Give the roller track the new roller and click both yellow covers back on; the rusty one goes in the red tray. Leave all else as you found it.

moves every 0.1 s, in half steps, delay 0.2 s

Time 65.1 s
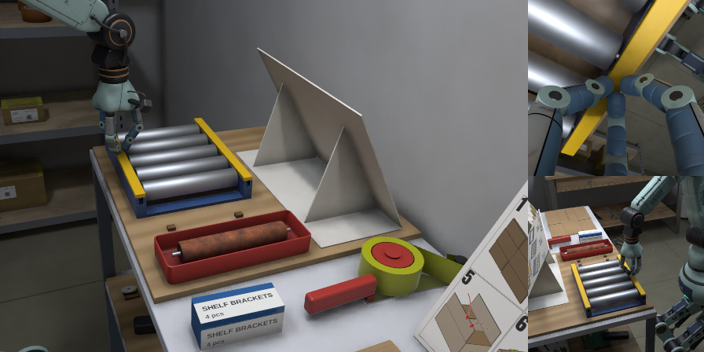C529 R431627507501600500409501458005t500490647i510506647m493505647e375527452

R500514498t500504498i495498497m505497497
R500518500t500506497i493496496m507496496
R500522500t500510495i488493493m513493493
R500524500t500515492i483490489m518489488
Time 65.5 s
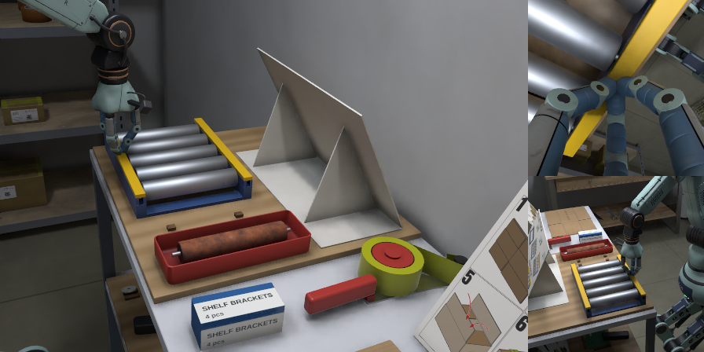C529 R431628507502600500409501458000t500492648i507504648m494504648e375527452

R500528498i482490488m519489488
R501528498
hold
hold
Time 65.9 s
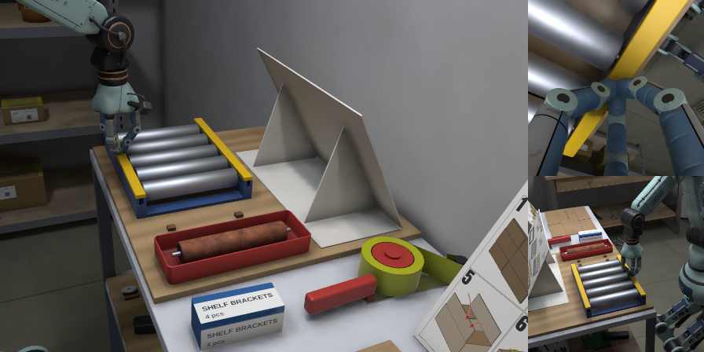C529 R431629507502600501409502458000t500494647i506503646m495504647e375527452

R500508498
R500484498m518489489
R497448495t500503496i493496494m507495494
R489418490t500484500i512507500m487507499
R477414481t500472500i525515500m474515500
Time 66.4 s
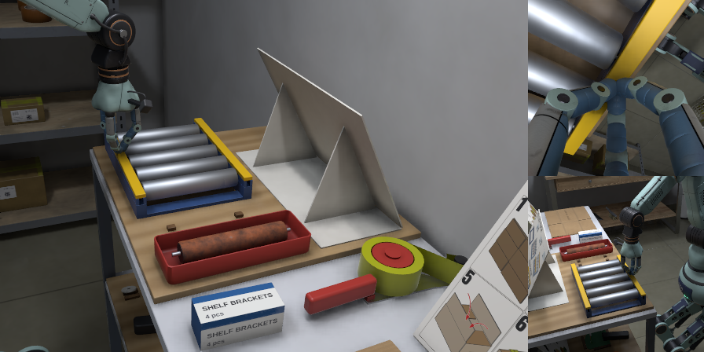C529 R431626507501600500409501458000t500494647i506503647m495503647e374527452

R466420471t500472501i525515501m474516501
R458424463
R455434462i508505500
R464450470
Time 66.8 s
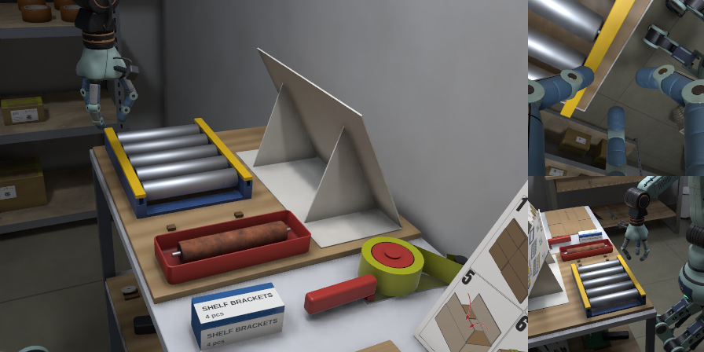C529 R424605500502600500409502458054t500464647i530517647m471517647e362523441

R474466480
R487482491m499500500
hold
hold
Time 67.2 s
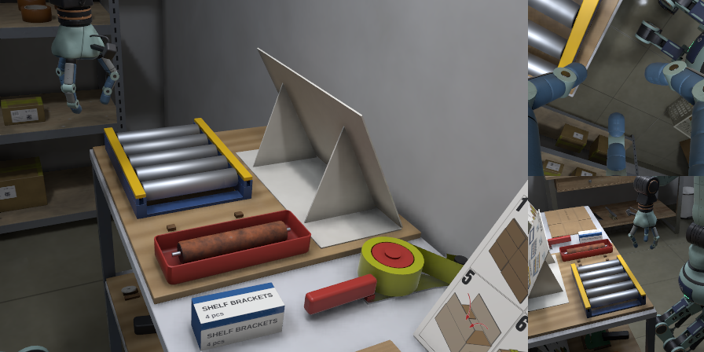C529 R418597495502600500409502458060t500462647i533519647m468519647e356523434

hold
hold
hold
hold
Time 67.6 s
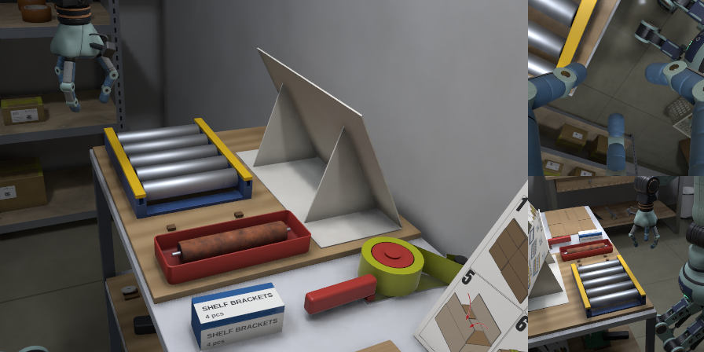C529 R418597495501600500409501458060t500462647i533519647m467519647e356523434

hold
hold
hold
hold
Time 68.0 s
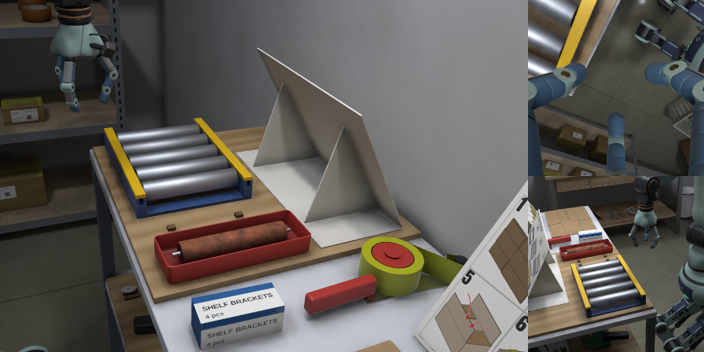C529 R418597495501600500409501458060t500462647i533519647m467519647e356523434

hold
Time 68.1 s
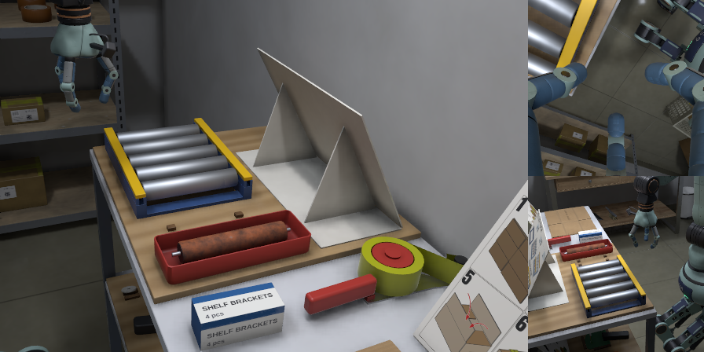C529 R418597495501600500409501458060t500462647i533519647m467519647e356523434

hold
hold
hold
hold
hold
hold
hold
hold
hold
hold
hold
hold
hold
R500500498
hold
R500500500
done
